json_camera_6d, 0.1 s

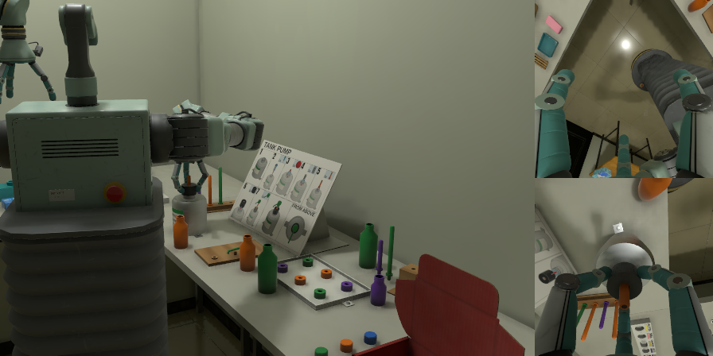R -253 30 1949, 0 97 26, -97 -6 23, 42, tips 0 -28 146, 26 15 146, -25 15 146. L -659 -218 1605, -1 97 26, 98 -4 18, 142, tips 0 82 147, 71 -41 147, -71 -41 147. Base. Camera 687, 1 -97 -26
{"right": {"position": [-0.253, 0.030, 1.949], "rotation": [-0.237, 0.251, -0.939, -0.972, -0.065, 0.228], "gripper": 0.042, "thumb": [0.000, -0.028, 0.146], "index": [0.026, 0.015, 0.146], "middle": [-0.025, 0.015, 0.146]}, "left": {"position": [-0.659, -0.218, 1.605], "rotation": [-0.186, -0.256, 0.948, 0.982, -0.043, 0.182], "gripper": 0.142, "thumb": [0.000, 0.082, 0.147], "index": [0.071, -0.041, 0.147], "middle": [-0.071, -0.041, 0.147]}, "base": [0.000, 0.000, 0.000]}

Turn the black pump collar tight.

{"right": {"position": [-0.253, 0.030, 1.949], "rotation": [-0.245, 0.249, -0.937, -0.970, -0.068, 0.235], "gripper": 0.027, "thumb": [0.000, -0.020, 0.143], "index": [0.016, 0.008, 0.142], "middle": [-0.015, 0.007, 0.142]}, "left": {"position": [-0.659, -0.218, 1.605], "rotation": [-0.187, -0.257, 0.948, 0.982, -0.043, 0.182], "gripper": 0.142, "thumb": [0.000, 0.082, 0.147], "index": [0.071, -0.041, 0.147], "middle": [-0.071, -0.041, 0.147]}, "base": [0.000, 0.000, 0.000]}
